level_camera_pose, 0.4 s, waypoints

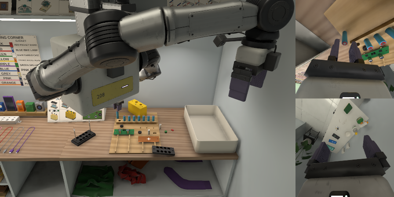R 246 220 482, 0 100 0, 69 0 72, 94. L -214 845 1431, 0 100 0, 73 0 -69, 29. Base. Camera 944, 1 47 88, 100 -2 0
R561555370500600500569500572094 L447711608500600500573500431029 B500500500

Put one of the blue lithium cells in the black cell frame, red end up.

L447718608
